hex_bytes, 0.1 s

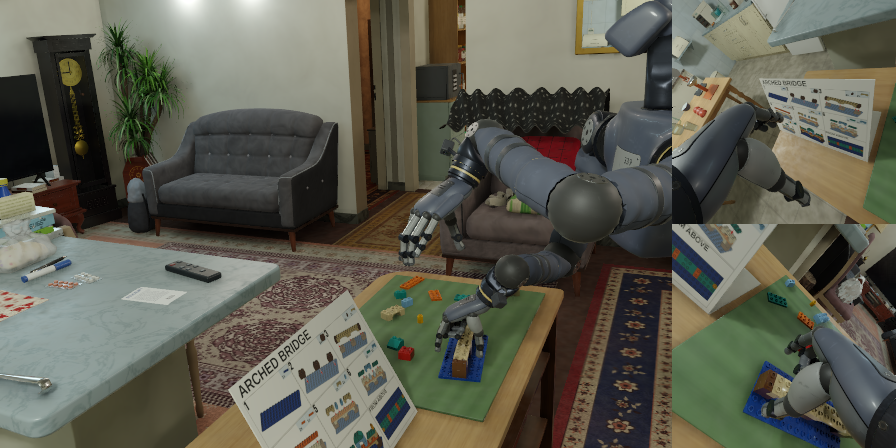R 234 709 1314, -5 100 2, -95 -5 30, 53, tips 15 1 125, 15 94 126, 7 44 74, -10 41 66, -21 39 59. L 153 397 1117, 0 100 0, 93 0 38, 96, tips 15 12 123, 21 -106 124, 4 -106 125, -13 -107 122, -28 -104 102. Base. Camera 792, -2 29 96, 100 6 0

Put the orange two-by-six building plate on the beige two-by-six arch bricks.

8008008008008008004158008008008008008008008008008007FE80E800800800800800800800800800000800800800800800800800800800800800800800800800800800800
